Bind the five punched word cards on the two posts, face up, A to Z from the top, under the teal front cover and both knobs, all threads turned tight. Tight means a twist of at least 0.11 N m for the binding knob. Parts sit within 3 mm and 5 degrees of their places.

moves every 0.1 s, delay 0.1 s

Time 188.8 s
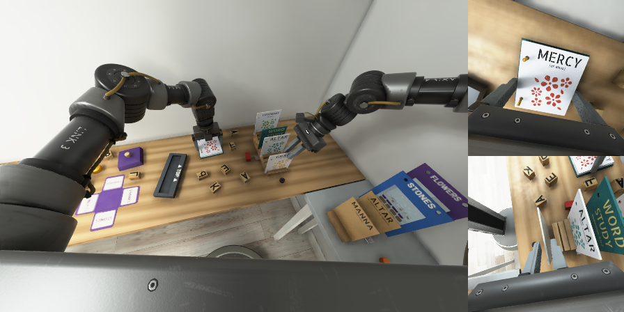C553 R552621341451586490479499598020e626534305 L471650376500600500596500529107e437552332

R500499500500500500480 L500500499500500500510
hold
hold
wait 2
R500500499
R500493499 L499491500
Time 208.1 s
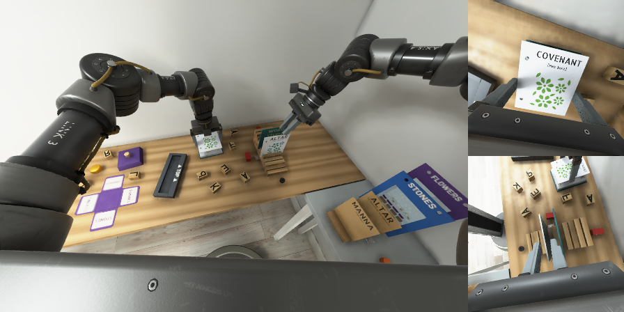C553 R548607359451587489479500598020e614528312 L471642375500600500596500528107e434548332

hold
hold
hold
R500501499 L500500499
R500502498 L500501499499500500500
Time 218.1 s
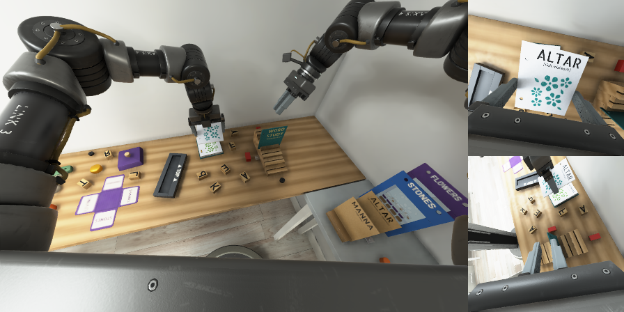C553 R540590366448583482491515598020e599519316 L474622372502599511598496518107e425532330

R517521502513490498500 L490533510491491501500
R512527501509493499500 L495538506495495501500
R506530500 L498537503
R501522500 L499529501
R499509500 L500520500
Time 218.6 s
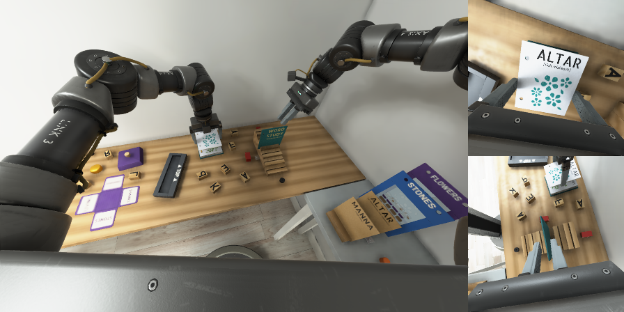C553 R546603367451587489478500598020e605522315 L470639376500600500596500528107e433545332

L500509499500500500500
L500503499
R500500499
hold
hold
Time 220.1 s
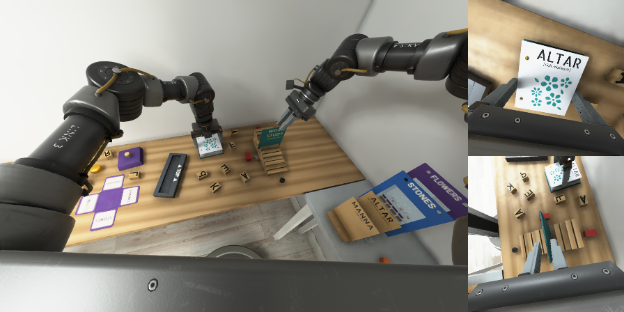C553 R547608366451587489479500598020e607526316 L471645376501600500596499529107e434551332

R500506500 L499503499
R500505500 L500503500
R500505500 L501503501
R500505499 L501503500
hold
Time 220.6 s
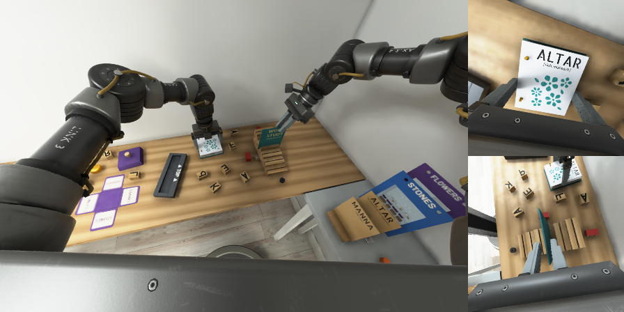C553 R547611366451587489479500598020e607528316 L471647376501600500596499529107e434552332

R500501500
hold
hold
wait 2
L501500494
L503500488
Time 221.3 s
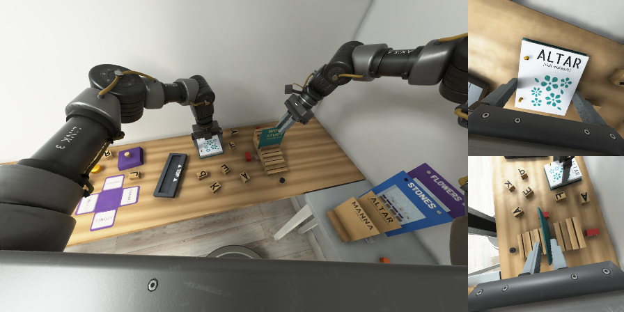C553 R547612366451587489479500598020e607529316 L471647375501600500596499529107e434552332

L504499484
L505499485
L504500486
L504500487
L503500491
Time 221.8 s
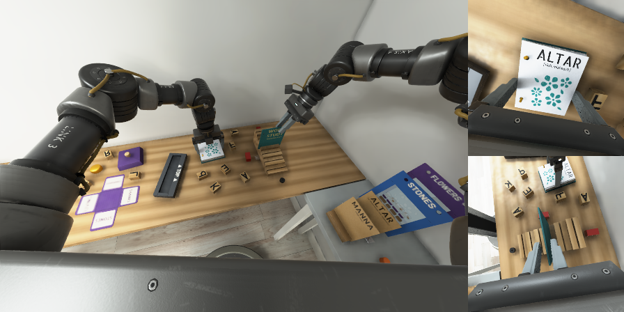C553 R547612366451587489479500598020e607529316 L473647368501600500596499529107e430552332

L501500495
hold
hold
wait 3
R500500500500499500480 L500500500500501500510
hold
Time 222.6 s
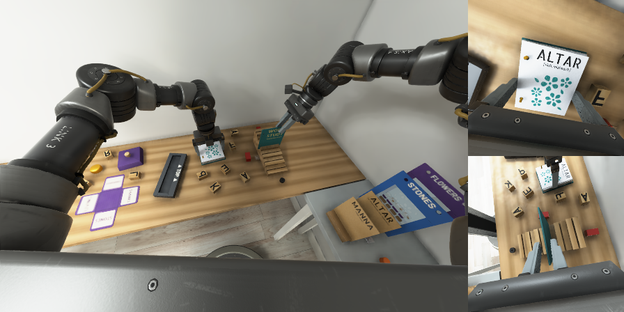C553 R547612366451587489479500598020e607529316 L473647366501600500596499529107e429552332

R500500500500500500500
hold
R500500498
hold
R500492496 L500490499
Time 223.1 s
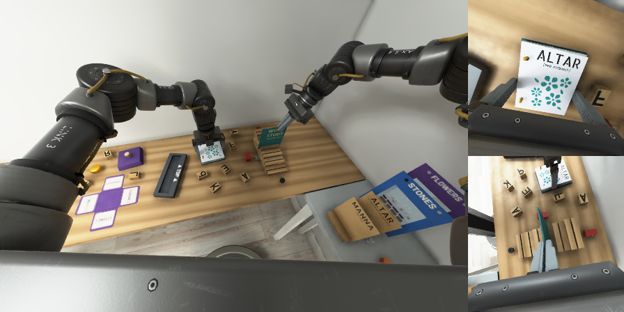C553 R547612367451587490478499598002e607529316 L473647366501600500596499528110e430552332

R500477497 L500474499e498479499
R497463497496501500500 L501458498501500500500
R491458496494504500500 L501450497503501500500
R484465496491507501500 L502449494505505500500
R478478496487510501500 L503454491509509499500
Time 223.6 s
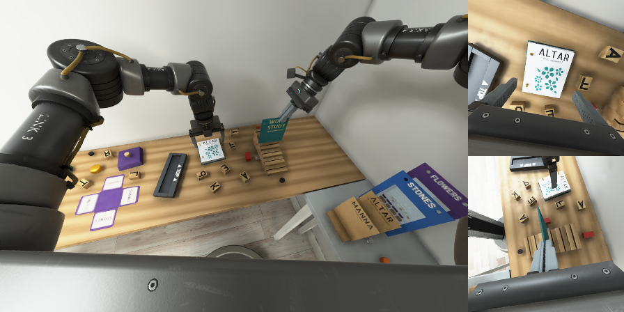C553 R544597366450586487482504598002e605522315 L474630366501600503596498527110e427541331

R474487497485512502500 L505460488512511499500
R473490497484512502500 L506465486514512499500
R473489497484512502500 L507466485514513499500
R473488496485512502500 L507466484514514499500
R473488496485512502500 L507467484514514499500e489474489
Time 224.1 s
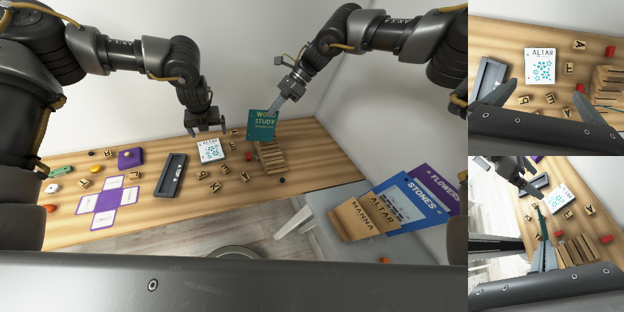C553 R531590364444579476502531595002e597522318 L477610359506597525600493505110e418526327

R473489496485513502500 L507467485514513499500e490474489
R473489497485513502500 L508467485514513499500e491476489
R473488497485513503500 L508466484514514499500e491477488
R473488497485512503500 L508466484514514499500
R474488497485512502500 L507466484515513499500
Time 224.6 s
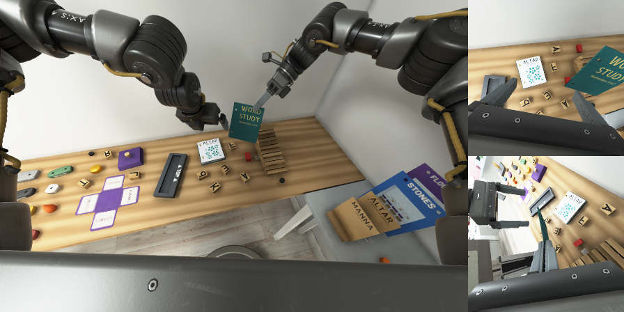C553 R517585362435569469521555581002e592528322 L481593351516587547597493478110e413513321

R475489498485511502500 L508468485515513499500
R478491498487510502500 L511469486514513498500
R485493499491507501500 L515481492511511499500
R493497499 L521500503508507499500
R499499500499501501500 L525516512504504500500
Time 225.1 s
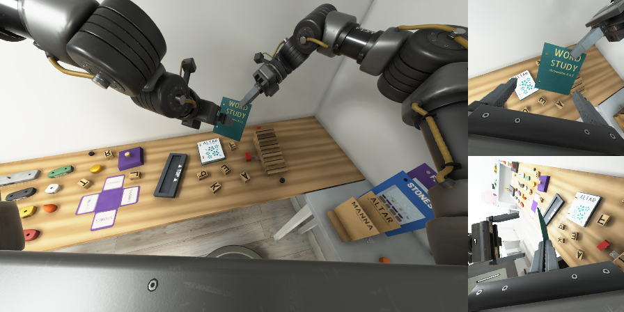C553 R507580362428561466531572562002e588533325 L487579345530573561590499457110e411504316

L524523516
L519521514e518517512
L511516510e511513508
L505509506
R499499499 L502504503
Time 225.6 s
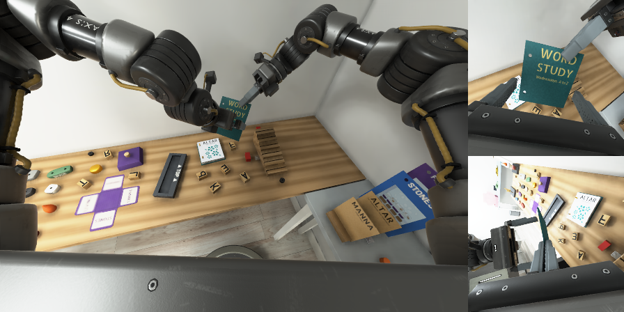C553 R506580361427560466531572562002e588534324 L496588351531572562589500455110e420513322

L501502502
hold
hold
hold
hold
hold
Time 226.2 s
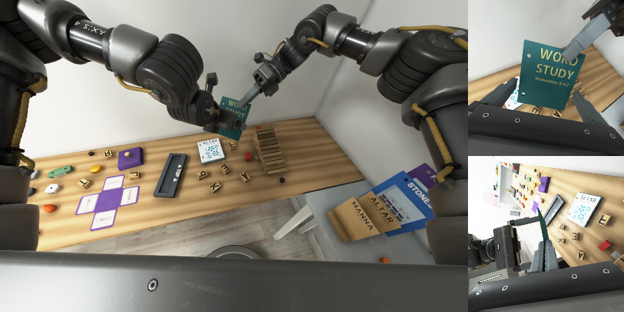C553 R506580361427560466531572562002e588534324 L496589352531572562589500455110e421514323

hold
L501500501
L502500502
L502501503
L502502503
L501504504
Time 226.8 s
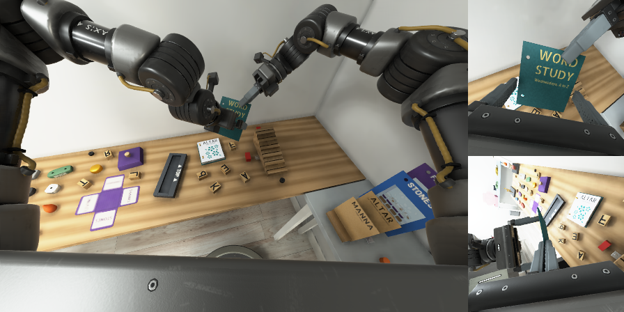C553 R506580361427560467531572562002e588534324 L497590353531572562589500455110e421515324

L502504504
L501503502
hold
L500500500
hold
hold
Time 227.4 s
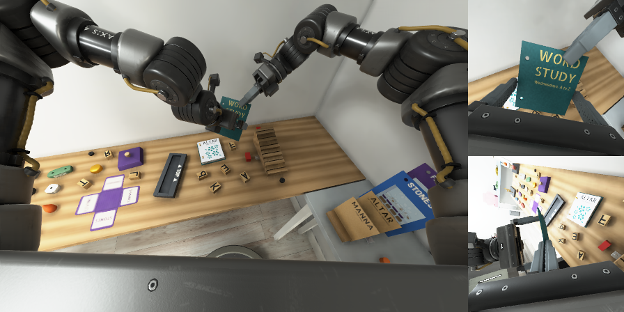C553 R506580361427560467531572562002e588534324 L497591354531572562589500455110e421517324

L500500500500500500492
hold
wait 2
R500500500500500500518
hold
hold
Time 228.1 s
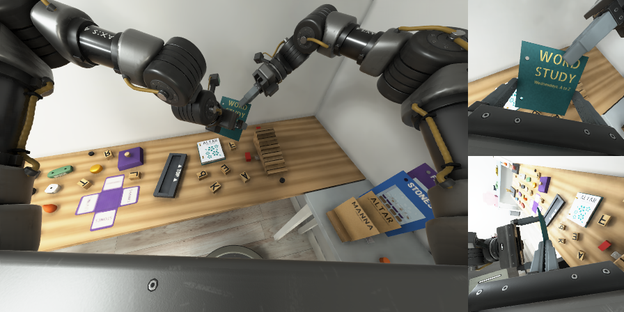C553 R506580361427560467531572562003e588534324 L497591354531572562589500455107e421517324

hold
R502498500 L500501498
R512490505500500499500 L495509494498498500500
R524484508501501498500 L490518491496496500500
R530496500501504493500 L487522496492492500500
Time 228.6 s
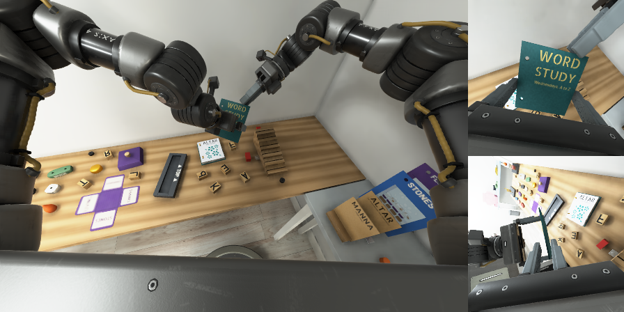C553 R510577363428561467532572562020e588532324 L496594353530573561590499457107e422517324

R531515488502508487504 L486521504489489501500
R529527481502510483500 L486520510486488501500
R527531478503510482506 L486519511486487501500
R524533477502509482500 L485519510487487501500
R522532477502509483508 L485519509487487501500
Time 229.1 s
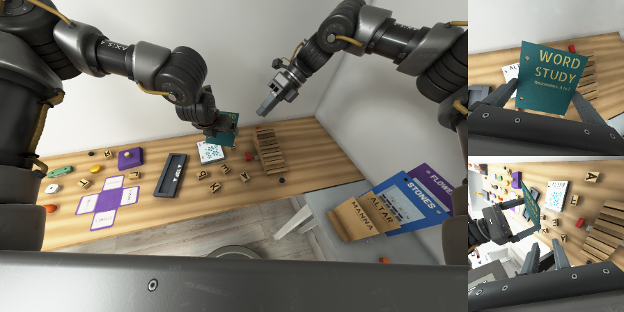C553 R524587356441578479557558558026e602531319 L489604356518585549597493477107e420523326

R523531477502510483500 L486519509487487501500
R524532477503510483500 L486519509486487501500e503508503
R525532477503510482500 L487518510487488501500
R525531477502509482500 L487518509487488501500
R524531477502509483500e500497499 L486519509487488501500
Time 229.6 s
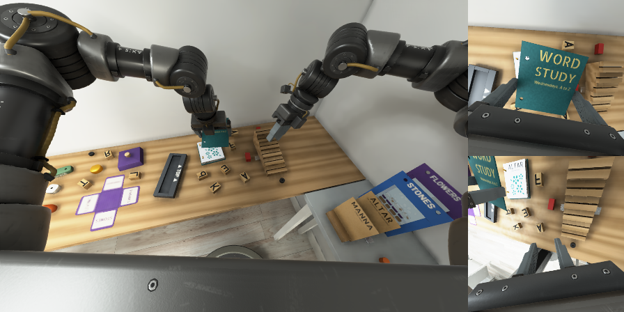C553 R537605344466594492581534548034e611533315 L482615361507595530600492501107e421528328

R524531477502510483500e495495501 L486518509486487501500
R524532476502510482500e491492503 L487519509486487502500e511509504
R524534477502509483500e486494506 L488519509487488502500e515506503
R519542481502507487500e485509509 L489526508489489501500e514513504
R512548488501505491500e489524511 L491534506492491501500
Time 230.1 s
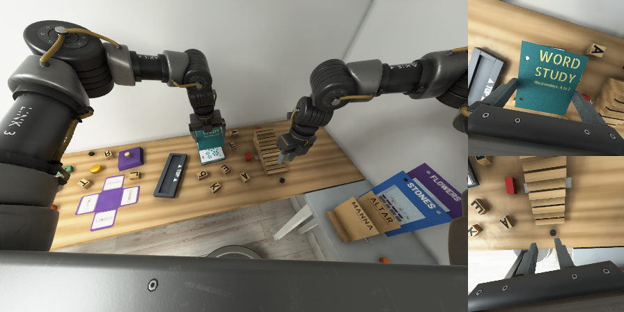C553 R549622332494600499594506533034e608531316 L475625366501600506597498525107e426534330

R506548494 L495539504495495501500
R502541499500501498500 L499537502
R501524499 L500528500
R500508499 L500517499
L500508499
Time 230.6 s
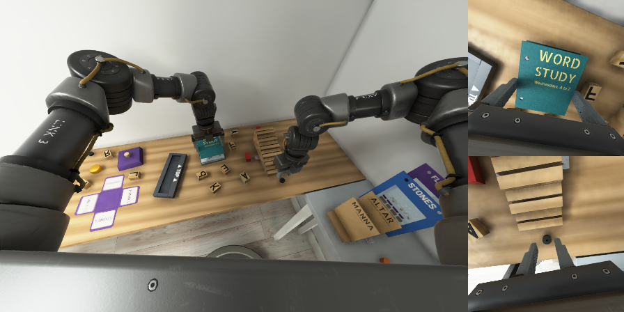C553 R552641329501600499595500530034e604544320 L473642367500600500595500531107e430546331

hold
hold
R500500500 L500499500
hold
hold
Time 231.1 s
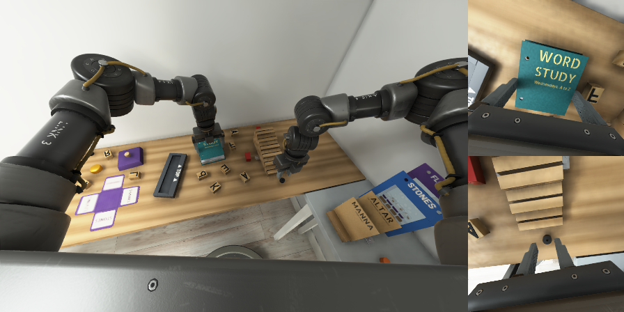C553 R552641329500600500595500530034e604544320 L473643367500600500595500531107e430547332

hold
L499499500
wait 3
L500500499
L501501499500499499500
L501502499
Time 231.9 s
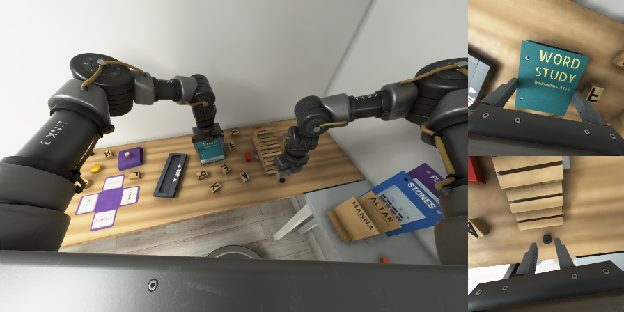C553 R552641329500600500595500530034e604544320 L473643367500600500595500531107e430547332

L500504499501500499500
L500504500
L500504501
L500499499
L500497499
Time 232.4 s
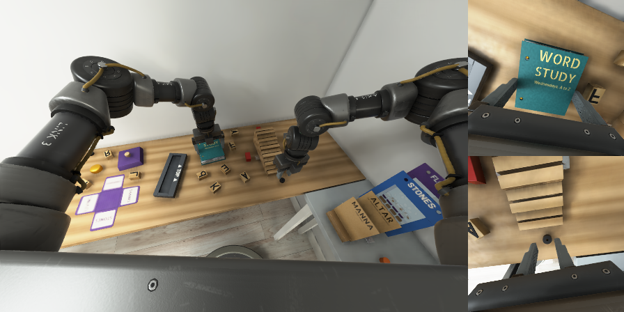C553 R552641330500600500595500530034e604544320 L473645367501600501595499531107e429548332

hold
hold
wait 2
L500499501
L500498501501500501500
L500498501
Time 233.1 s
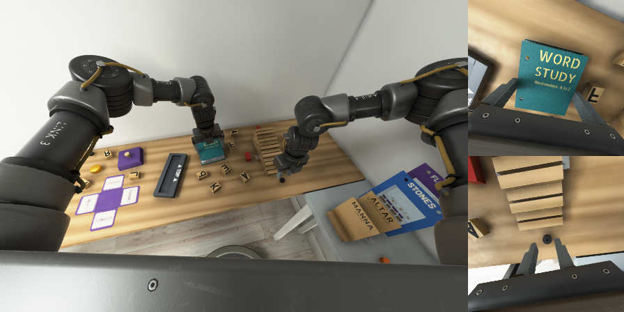C553 R552641329500600500595500530034e604544320 L473644367501600501595499531107e429548332

hold
hold
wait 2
L493487498
L484476495500502500500
L467479491499505500500
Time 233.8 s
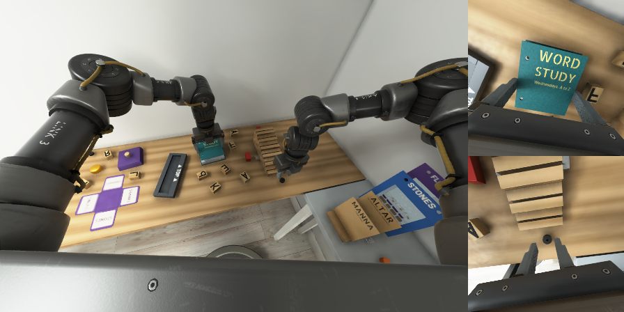C553 R552641329500600500595500530034e604544320 L472642366500600502595500531107e428546332

L453490486499508500500
L444496484499509500500
L443497484499510500500
L444497484499510500500e453491482
L445497484499509500500e454490479
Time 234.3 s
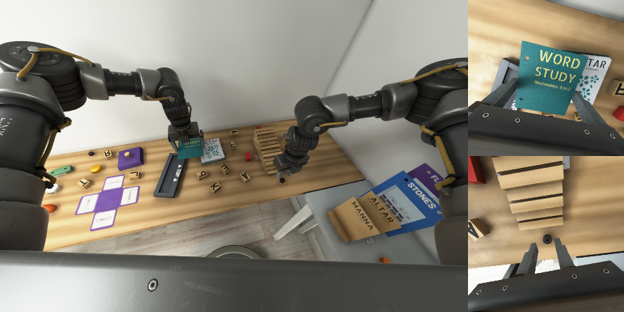C553 R552641329500600500595500530034e605544320 L450636360500600501598500518107e405540326

L445496485500509500500
L445497485500509501500
L444497484499509501500
L447498485499509500500
L458504488499507500500
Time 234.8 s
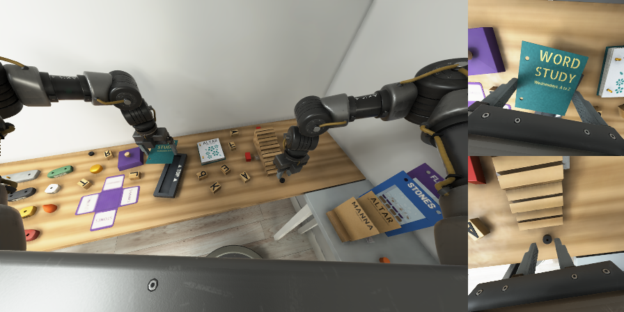C553 R552641329500600500595500530034e605544320 L421634352500600501600500501107e382537314

L473509492500505501500
L486509496
L495504499
L499501500500500500500
hold
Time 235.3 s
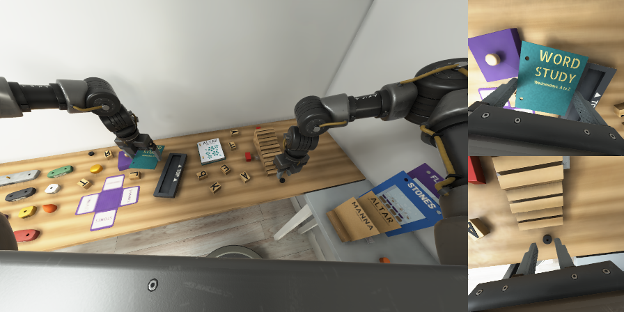C553 R552641329500600500595500530034e604544320 L407637348499600500600501493107e373538307

hold
hold
hold
hold
hold
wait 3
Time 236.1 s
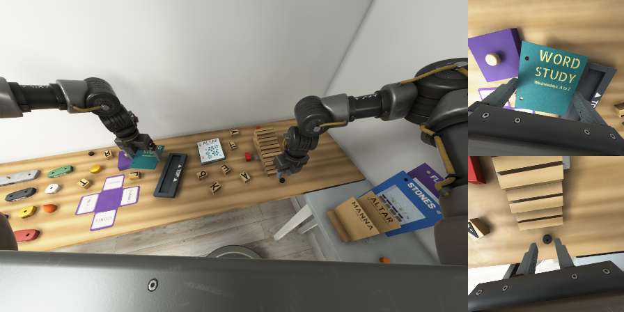C553 R552641330500600500595500530034e604544320 L407637348500600500600500493107e373538307

hold
L506488502500499500500
L514479504500496500500
L530483509500492500500e520488514
L544495513500488500500e532495524
L553502517500486500500
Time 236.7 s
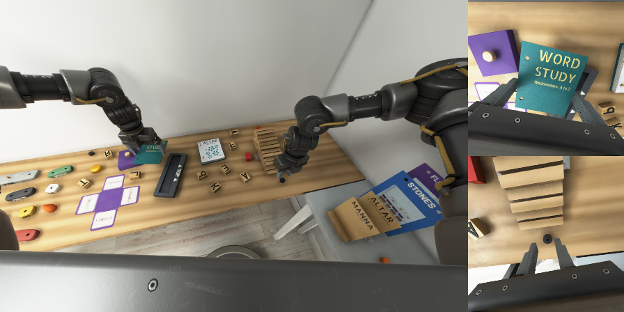C553 R552640330501600500595500530034e605544321 L416631351500600500600500501107e377535310

L553504517500486500500
L552504516500486500500
L550504515500487500500
L539508511500489499500
L525512508500493499500
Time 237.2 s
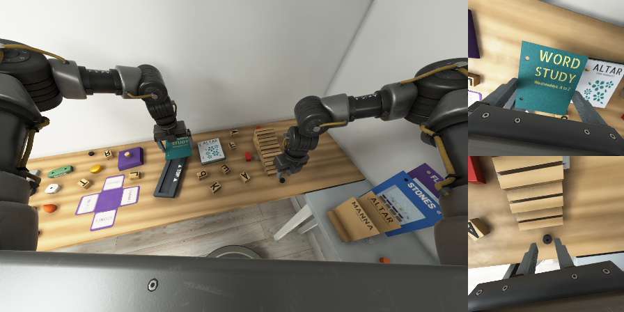C553 R552641330500600500595500530034e604544320 L442633359499600499597501526107e398538323

L511511504501497500500
L504505501501499500500
L500501500
L500500500
hold
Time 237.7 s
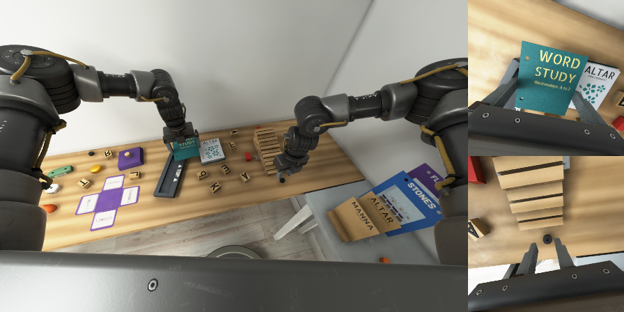C553 R552641330500600500595500530034e605544320 L447637361500600500595500530107e404541326

hold
hold
hold
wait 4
L503490502
L507483504
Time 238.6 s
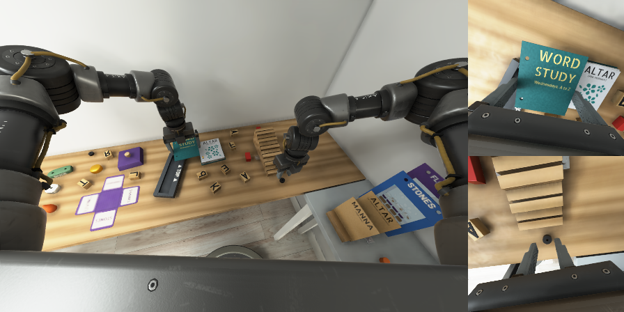C553 R552641329500600500595500530034e604544320 L447637361500600500595500530107e404541326

L509493505500501500500
L508509505
L505513504
L502507502
L500502500500500500500
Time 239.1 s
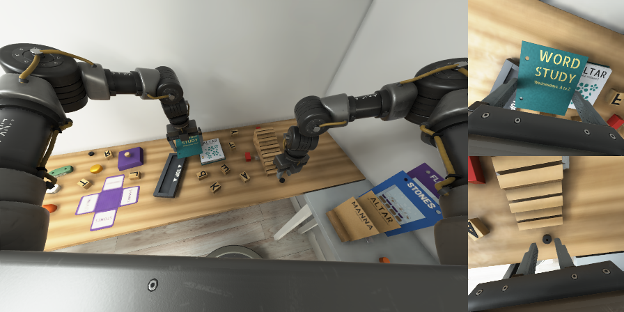C553 R552641329500600500595500530034e604544320 L450636363500600500596500529107e408541327

hold
hold
hold
L500500501
hold
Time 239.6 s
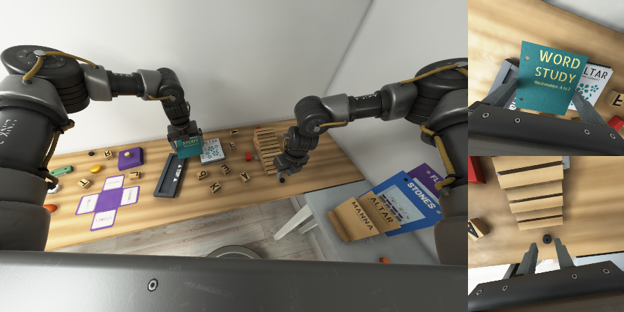C553 R552641330500600500595500530034e604544320 L451637363500600500596500529107e408542328

hold
hold
hold
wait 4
L513501501e512497503
L527503503
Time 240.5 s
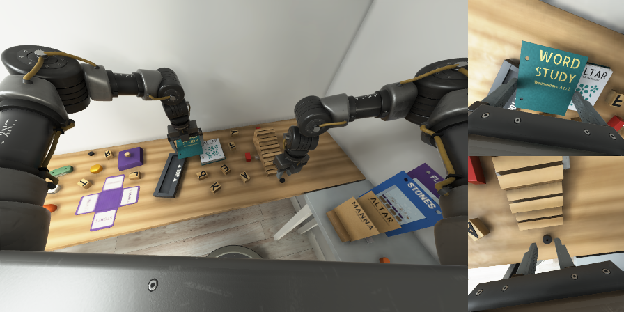C553 R552641330500600500595500530034e604544320 L451637364500600500596500529107e409542328

L540504505
L545505505
L540506505501501500500
L531507504
L518509502
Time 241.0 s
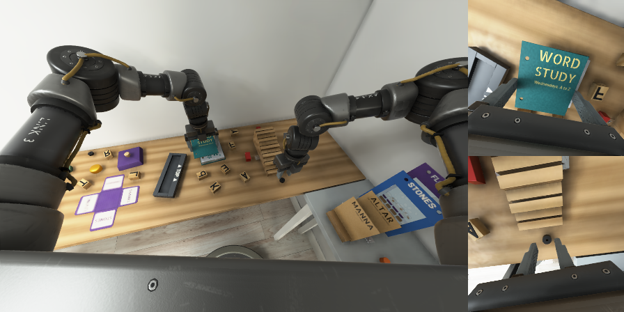C553 R551640329500600500595500530034e604544320 L469639366500600500596500529107e425544331

L507510500
L500507500
L499503500
hold
hold
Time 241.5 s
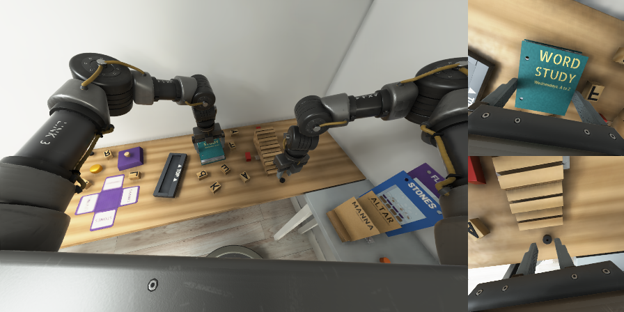C553 R552640329500600500595500530034e604544320 L474643366500600501596500529107e430547332

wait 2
L500500501
L500502501
L500504500
L500505500
L501504501
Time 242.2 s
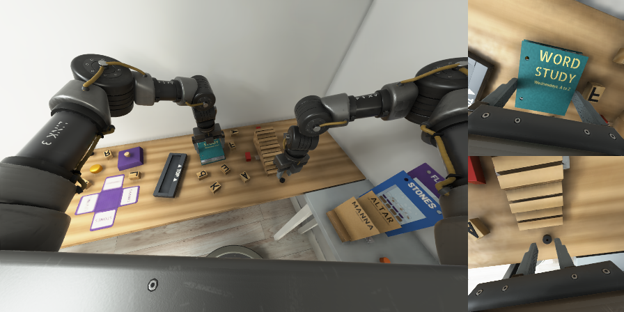C553 R552640329500600500595500530034e604544320 L473644367500600501596500529107e430548332

L501504500
L500503498
L499503498
L500502499
L500502500
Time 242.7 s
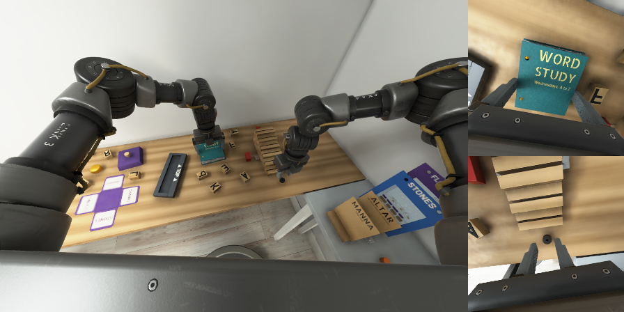C553 R552640329500600500595500530034e604544320 L473646366500600501596500529107e430549332

L500502501
hold
hold
L500500500500500499500
hold
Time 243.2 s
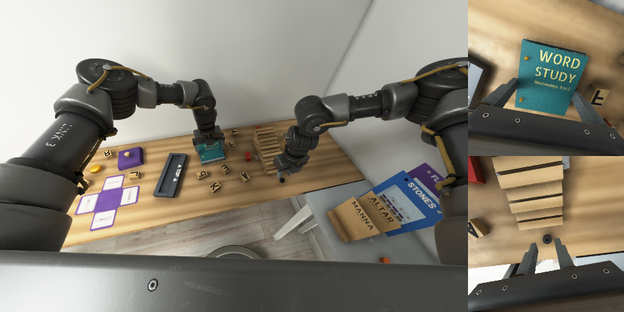C553 R552640330500600500595500530034e604544320 L473646367500600501596500529107e431549332

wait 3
L500501500
hold
hold
L500501500500500500510
hold
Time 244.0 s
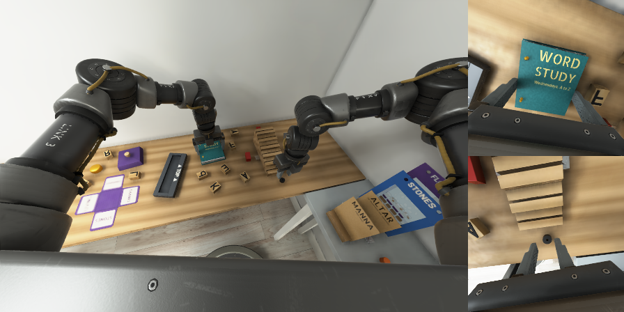C553 R552640330500600500595500530034e604544320 L473647367500600500596500529107e431550332

R501504499 L500493500
R502511497 L500480500
R502516497 L497466500
R502516497 L490459500
R501515498 L478461500
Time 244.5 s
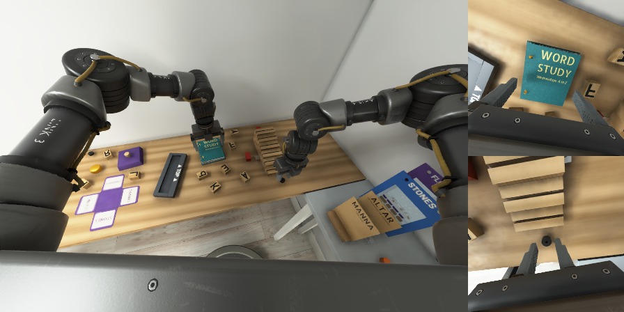C553 R552645329500600500595500530034e605547320 L473637367500600500596500529110e429545332

R500514499 L464471501
R499511500 L454481501e464482491
L451485502
R500501500 L456487501
L462489500
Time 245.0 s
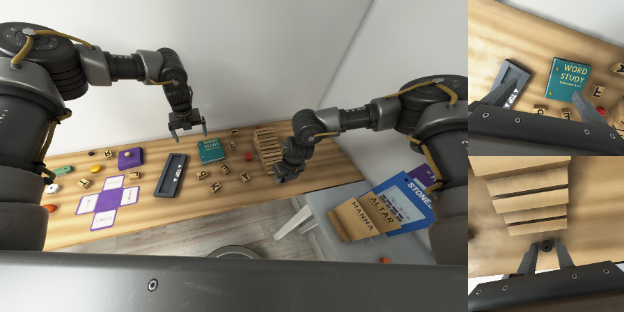C553 R552651328501600500595500530034e604552320 L453625367501600501596499529110e413534327

L474492500
L487496500
hold
hold
hold
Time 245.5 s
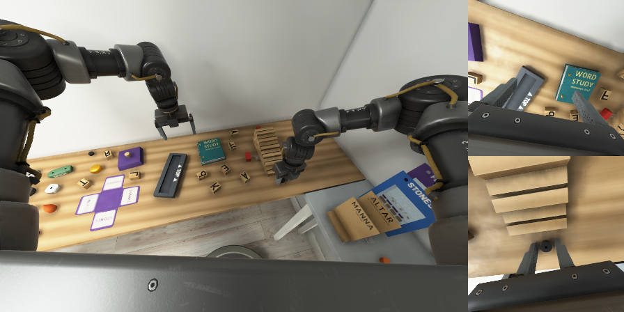C553 R553651328500600500595500530034e604552320 L443622367500600500596499529110e404532324

hold
R500500500500500500476 L500500500
hold
R500500500
hold
hold
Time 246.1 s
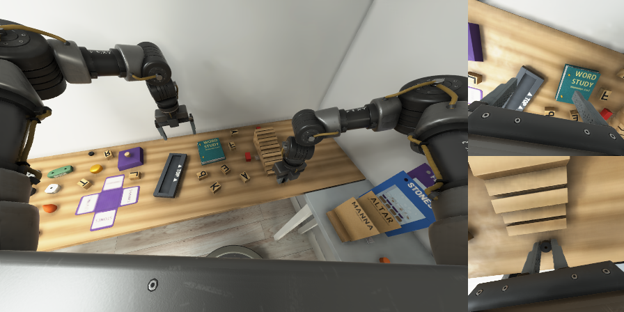C553 R552651328500600500595500530021e604552320 L444622367500600500596500529110e405532325

hold
R500497500 L500500497
R500486500 L500498484
R500473500 L499495468
R500461499 L498493455
R500455498500500500500 L498492448e473491485
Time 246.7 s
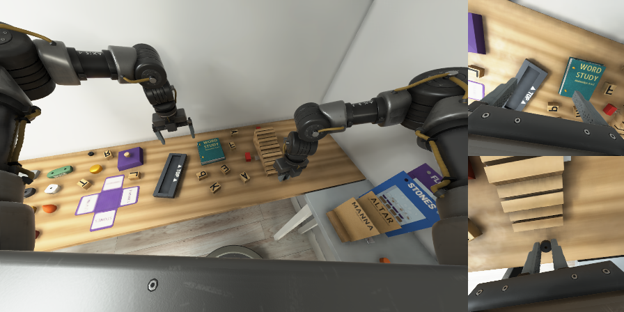C553 R552643328500600500595500530021e605548320 L443621359500600501596500529110e400531322

R499453499e504463493 L498493452e478491487
R500454500e501457492 L499494460e485489489
R500460501e498457491 L500497477e493492494
R500468501e500466491
R500482500
